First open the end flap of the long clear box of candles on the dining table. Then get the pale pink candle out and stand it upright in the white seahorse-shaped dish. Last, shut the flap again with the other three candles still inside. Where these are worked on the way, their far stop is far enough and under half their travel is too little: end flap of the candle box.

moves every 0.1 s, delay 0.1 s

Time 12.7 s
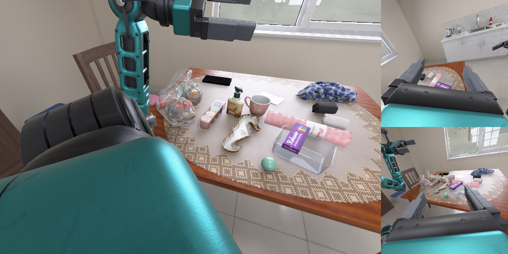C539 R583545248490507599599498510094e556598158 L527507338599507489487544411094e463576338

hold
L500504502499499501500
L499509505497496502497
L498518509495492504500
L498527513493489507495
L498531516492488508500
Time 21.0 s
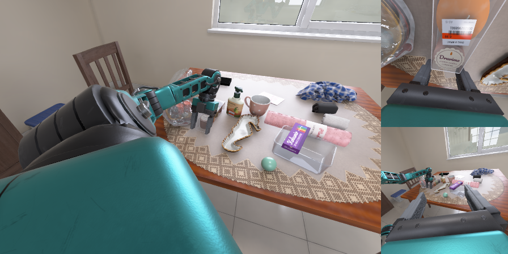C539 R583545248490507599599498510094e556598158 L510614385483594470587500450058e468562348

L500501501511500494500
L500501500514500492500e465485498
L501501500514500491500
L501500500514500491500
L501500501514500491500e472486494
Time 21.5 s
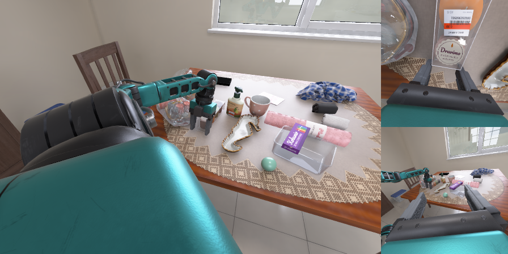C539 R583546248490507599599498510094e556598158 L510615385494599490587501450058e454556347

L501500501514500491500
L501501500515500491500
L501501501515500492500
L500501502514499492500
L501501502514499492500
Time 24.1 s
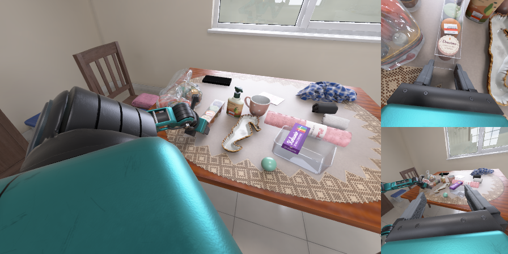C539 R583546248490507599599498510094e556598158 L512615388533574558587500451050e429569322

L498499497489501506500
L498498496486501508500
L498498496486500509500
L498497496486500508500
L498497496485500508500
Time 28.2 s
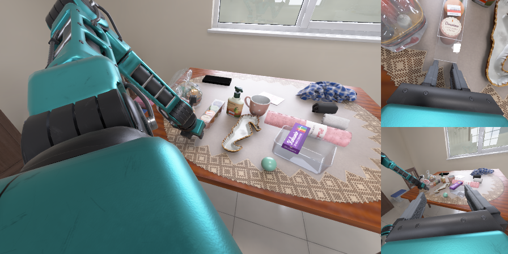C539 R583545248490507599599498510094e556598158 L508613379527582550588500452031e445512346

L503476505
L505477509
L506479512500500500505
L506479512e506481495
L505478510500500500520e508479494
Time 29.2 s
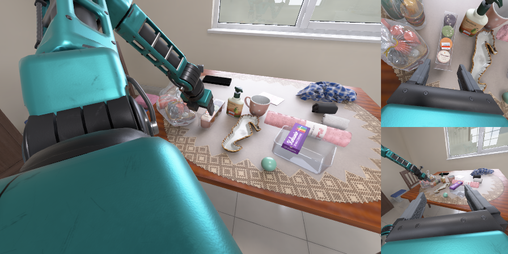C539 R583545248490507599599498510094e556598158 L514591392527582551588500452067e453494342

L522516540e525525519
L520518538e525526517
L517518533e523523513
L512513522
L506507513
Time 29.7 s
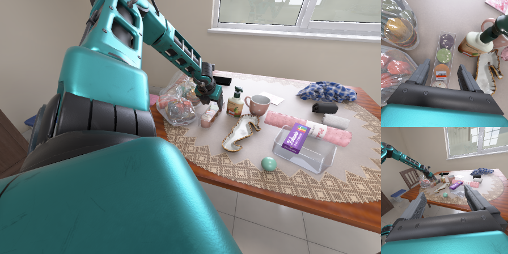C539 R583545248490507599599498510094e556598158 L525598411527582550588500453068e468505351

L502502506
hold
hold
hold
L500501500
L501503501
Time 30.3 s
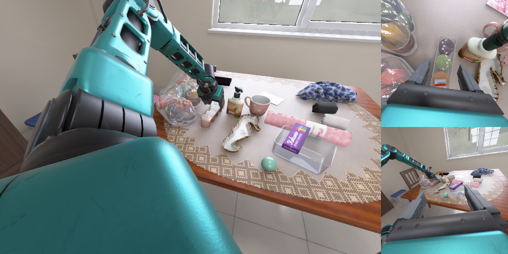C539 R583545248490507599599498510094e556598158 L528601416527582551588500453068e470508352

L502508504
L503515507500501500497
L505523509
L506526509
L503521506
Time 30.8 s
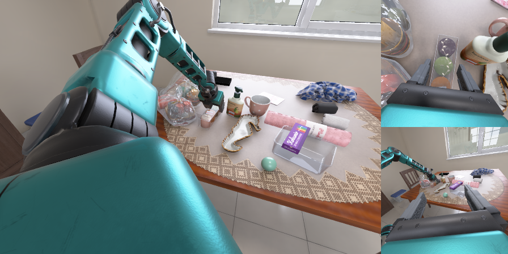C539 R583545248490507599599498510094e556598158 L530609420527582550588500452065e475513353

L501512502
hold
L500501500
hold
L500500501500500500483
hold
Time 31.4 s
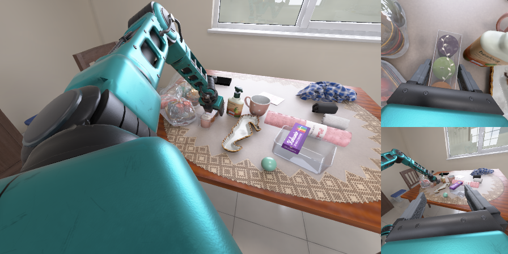C539 R583545248490507599599498510094e556598158 L530614421527582550588500452065e480517354

L500500500
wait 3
L500500500500500500491
hold
hold
L499495500502500499500
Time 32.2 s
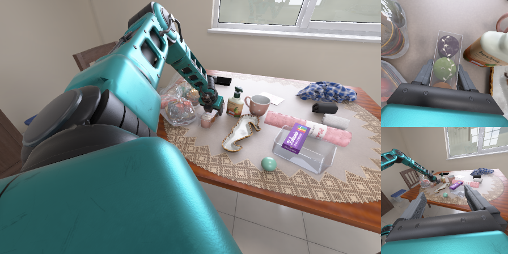C539 R583545248490507599599498510094e556598158 L530614421527582550588500452054e480517354

L499492498504500498500e492494499
L497490494506500496500e474502500
L496489492508500495500
L495486491510500494500
L494483489513501493500
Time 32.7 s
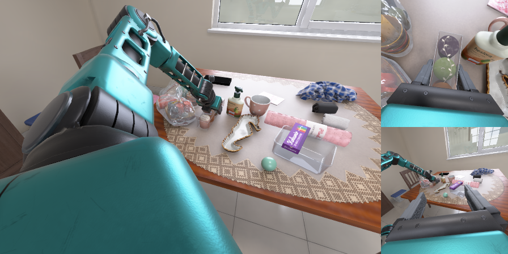C539 R583545248490507599599498510094e556598158 L529610419531576557588500452054e468519354

L495483489514501493500
L496487492510500494500
L497491495507500496500
L494491497507500497500e473547480
L495492496506500497500e474575467
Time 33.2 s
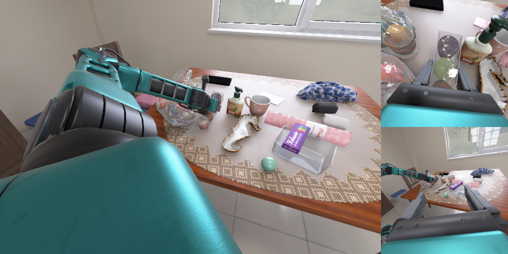C539 R583545248490507599599498510094e556598158 L525602414539557572588500452054e445536348

L501493494506500496500e489589458
L502493495506500497500e509590452
L500495496505501498500e528585448
L499495497504501497500e544573448
L499496496504500497500e557560449
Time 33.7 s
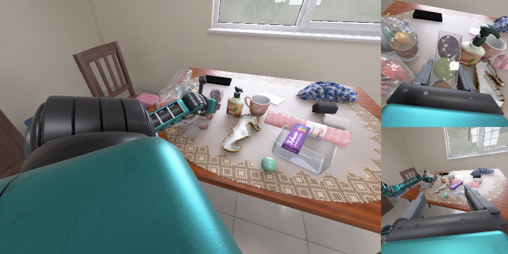C539 R583545248490507599599498510094e556598158 L525598412542548577588500452054e444581325

L499497495506500498500e561545453
L499496494507500497500e543527464
L500493498506500498500e518510483
L501493503503500499500
L503494506
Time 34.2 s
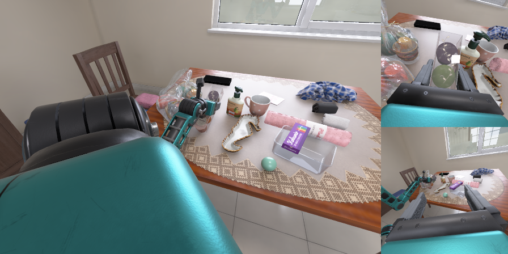C539 R583545248490507599599498510094e556598158 L524595410545538581588500452054e468601305

L504495507
L504494507
L504495506
L503497504
L501498502
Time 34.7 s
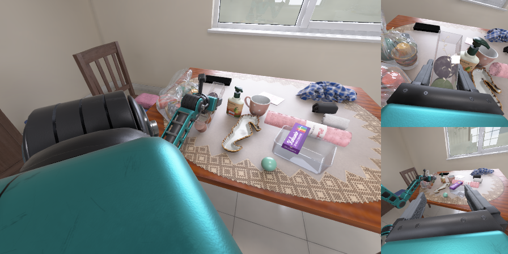C539 R583545248490507599599498510094e556598158 L526593414545538581588500452054e470600308

hold
hold
L500500500
L502505503496500503500
L504510506492500505500
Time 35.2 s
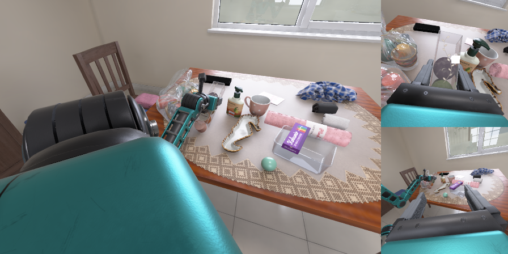C539 R583545248490507599599498510094e556598158 L526593414545539581588500452054e470600309

L505515509488500506500
L506519510486500508500
L506520510485500508500e506484527
L505520509485500508500e500481529
L503521507485500509500e499479529
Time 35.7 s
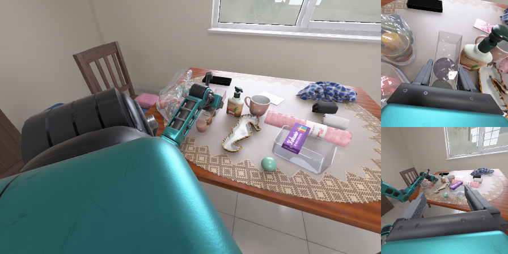C539 R583545248490507599599498510094e556598158 L530603420538563568588500452054e474594320

L503521505485500509500e502478527
L502516504488500506500e503482521
L500511503492500504500e503487514
L500508501494500503500e501490510
L500506500496500502514e500492507
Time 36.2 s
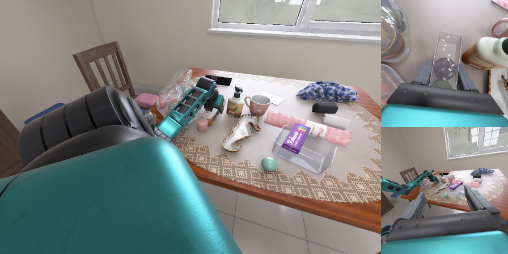C539 R583545248490507599599498510094e556598158 L531612422529580552588500452054e475584333

L500503500498500501500e500496504
hold
hold
hold
hold
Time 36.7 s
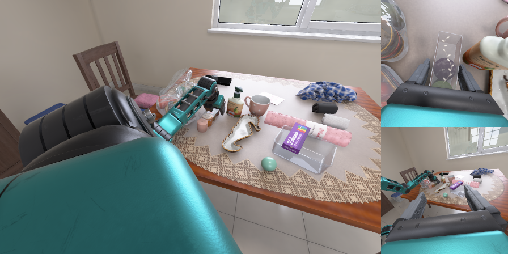C539 R583545248490507599599498510094e556598158 L531613422528582550588500452068e475582335

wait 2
L500494500
L500486500e494493506
L499475499e487485512
L497467496e482482513
L493468487501500500500e478489506
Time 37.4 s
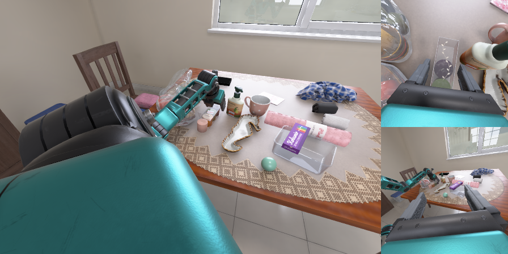C539 R583545248490507599599498510094e556598158 L531605422528582550588500452068e472579337

L487476476
L482483467501500499500
L479487461502500498500
L478491459502500498500e471516474
L477494460502500499500e475517471
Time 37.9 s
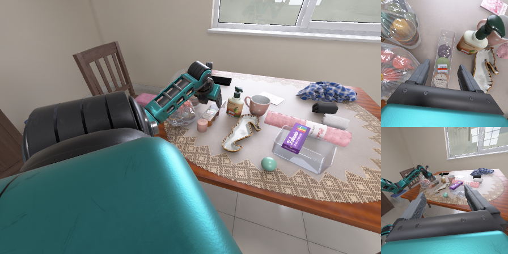C539 R583545248490507599599498510094e556598158 L522594405529579553588500452068e456579334

L477503462502500499500
L479512464502500499500
L485521474
L491527485501500500497
L496524494
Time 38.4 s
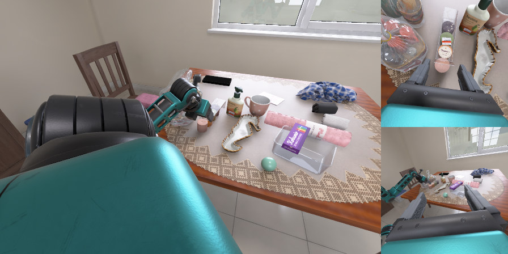C539 R583545248490507599599498510094e556598158 L512599388531577556588500452068e444588316

L499516499
L500509500
hold
hold
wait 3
L500504502
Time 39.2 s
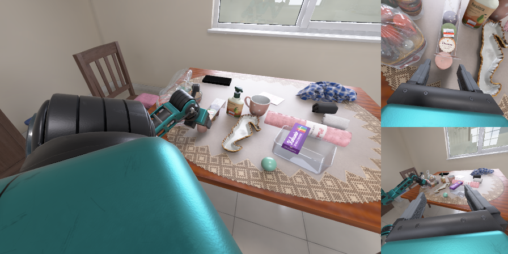C539 R583545248490507599599498510094e556598158 L511605387531577556587500452065e442590311

L501508504500500500496
L503511507
L503513508500500500493
L503510507
L503505506
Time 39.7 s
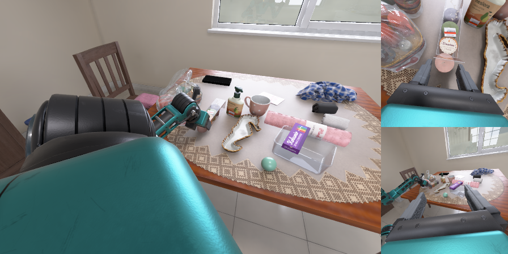C539 R583545248490507599599498510094e556598158 L512610390531577556587500452058e444590311

hold
hold
L500500500500500500483
hold
hold
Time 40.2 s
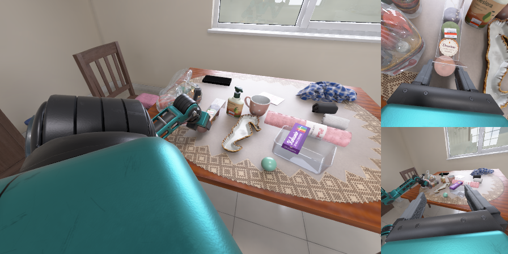C539 R583545248490507599599498510094e556598158 L513611391531577556588500452049e445590312

hold
hold
L500500500500500500495
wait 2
L497499494
L494497488
L492485486
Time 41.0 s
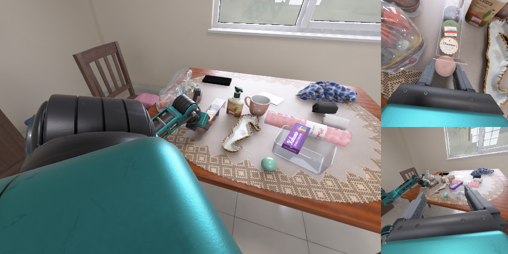C539 R583545248490507599599498510094e556598158 L512611389531577556587500452044e444590311

L494474485
L504470484
L516473483500501500500
L530484481500502500500
L541495480500502500500
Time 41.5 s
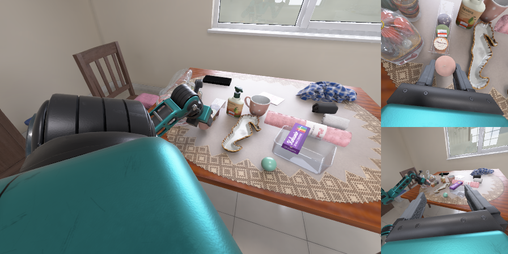C539 R583545248490507599599498510094e556598158 L515598380531577556587500451044e443589312

L547501483500502500500
L549503486500503499500e524495525
L547505490500503499500e518484532
L542507493500503500500e517481532
L531506496e516487521
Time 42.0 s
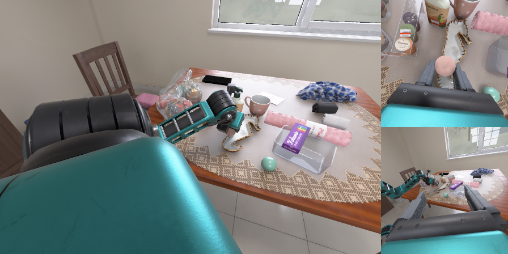C539 R583545248490507599599498510094e556598158 L541599373534576555585501447044e455587325

L519503498499501499500e510492512
L509501499e504495506
hold
hold
hold
L502501505
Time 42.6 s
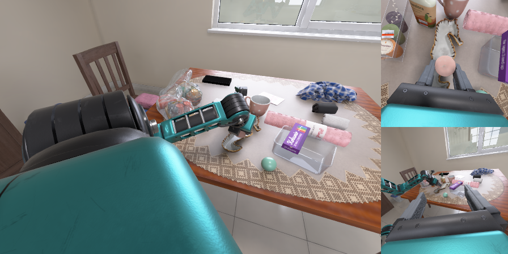C539 R583545248490507599599498510094e556598158 L548601372535577554584500446044e460583331

L505502512
L510503521
L513504527
L511508524
L508513516
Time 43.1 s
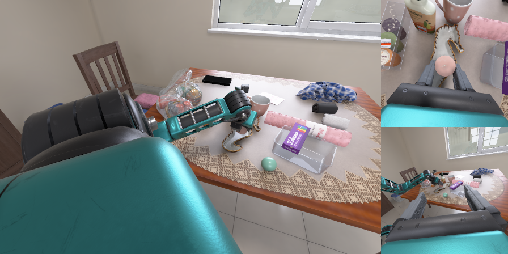C539 R583545248490507599599498510094e556598158 L552602380535577554584500446044e465582333

L504515508
L502514504
L501511501
L500507500500500500518
hold
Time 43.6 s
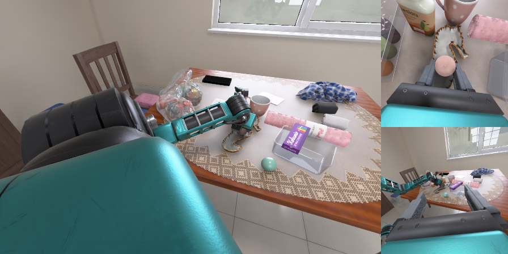C539 R583545248490507599599498510094e556598158 L555610385535577554584500446044e467583333

hold
hold
hold
hold
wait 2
L499494498
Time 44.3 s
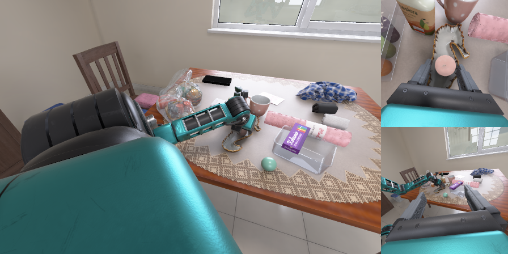C539 R583545248490507599599498510094e556598158 L555610385535577554584500446062e467583333

L498486496500500500497
L497473495
L495462495
L491460498500500500493
L486464503500499500476
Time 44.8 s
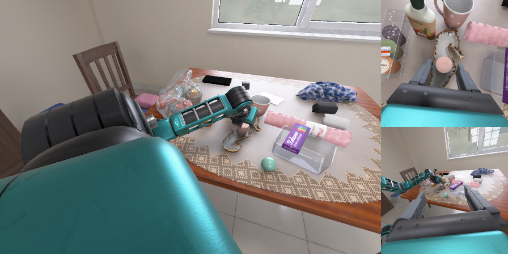C539 R583545248490507599599498510094e556598158 L553599383535577554584500446059e466580335

L474476511e484490505
L463489517500498501482e473493498
L457497521500497501500e468495494
L456499522500497500500e469497490
L457500522500497500500
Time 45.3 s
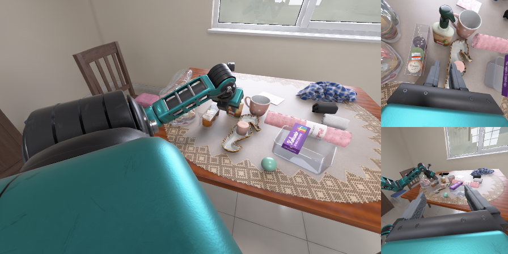C539 R583545248490507599599498510094e556598158 L539588388533577555585500448026e455575336

L461500520
L471501515500498500500
L482500509
L491500504
hold
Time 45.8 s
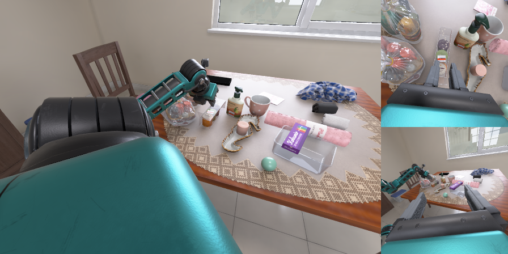C539 R583545248490507599599498510094e556598158 L519588399532577556587499451026e445575331

hold
hold
hold
L500506499
L499513498
L497520495
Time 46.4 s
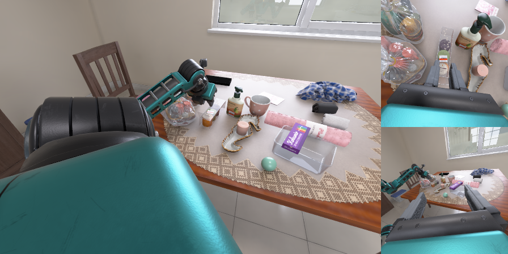C539 R583545248490507599599498510094e556598158 L518589399531577556587500452026e445576330

L496522491500499500500
L493518486
L491513482
L490514482
L492517485
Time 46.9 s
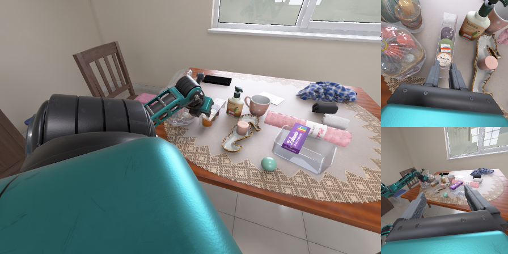C539 R583545248490507599599498510094e556598158 L515598393531577556588500452026e441581322

L495521490
L497524494
L499523499
L501521502
L503515505
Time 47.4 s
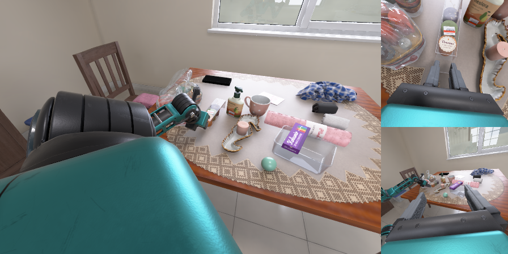C539 R583545248490507599599498510094e556598158 L512609388531577556588500452026e438585314

L504509507
L504503507
L503501505
L502500504
L501500503
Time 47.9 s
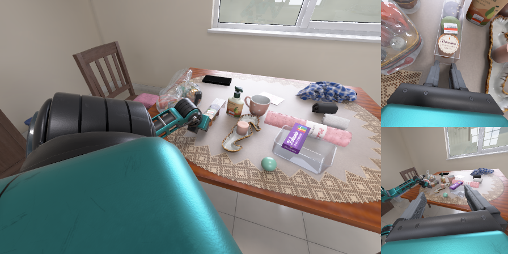C539 R583545248490507599599498510094e556598158 L514615391531577556588500452026e440586315

hold
hold
L498497496500500500495
L495491491500500500512
L493479487
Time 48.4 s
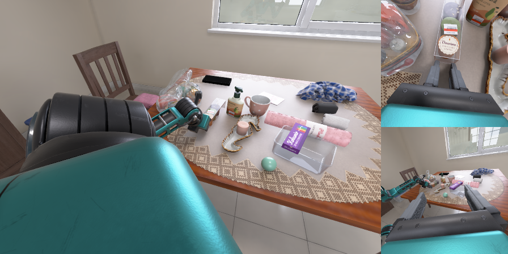C539 R583545248490507599599498510094e556598158 L514614391531577556588500452026e440586315

L492467485500500500540
L493459486500500500534
L493455487500500501540
L493456488500500501538
L494461489499500500537
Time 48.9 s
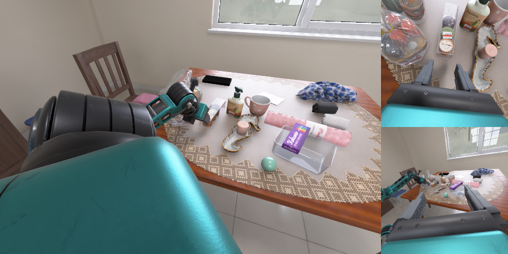C539 R583545248490507599599498510094e556598158 L510596383531576557588500452057e436582316

L496471492
L498483496500500500500
L499492499
hold
hold
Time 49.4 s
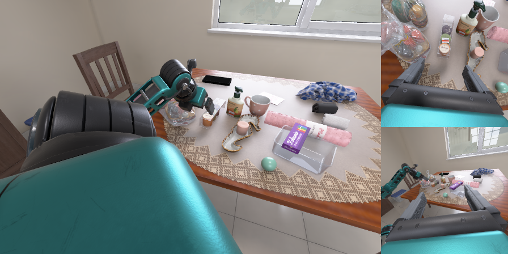C539 R583545248490507599599498510094e556598158 L508582380531577556588500452094e436579320

L500500500
hold
hold
hold
hold
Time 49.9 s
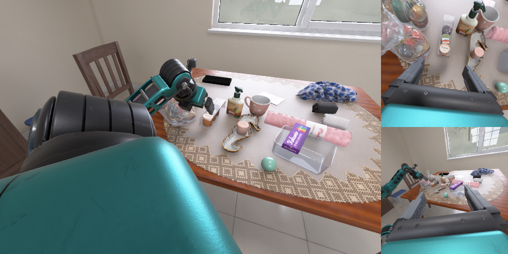C539 R583545248490507599599498510094e556598158 L508582380531577556588500452094e436579320

hold
hold
hold
hold
hold
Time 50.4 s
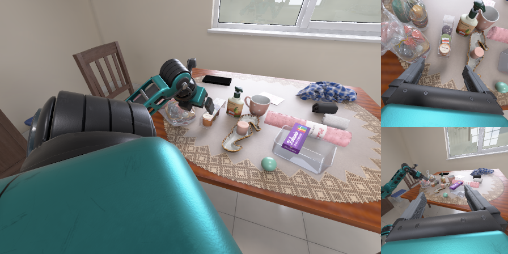C539 R583545248490507599599498510094e556598158 L508582380531577556588500452094e436579320

done
